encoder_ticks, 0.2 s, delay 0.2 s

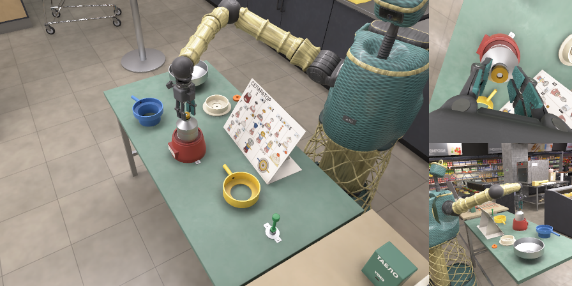R joints 154 68 26 102 -71 -85 -66, 651 -565 237, 0 0 -100, -100 6 1, 44. Torso joints 542. Base. Camera 1439 263 1192, -54 -45 -71, -65 76 0
3798,2826,2348,3203,1239,1081,1295,44,542,0,0,2048

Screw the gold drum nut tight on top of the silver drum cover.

3773,2845,2391,3203,1221,1062,758,44,541,0,0,2048
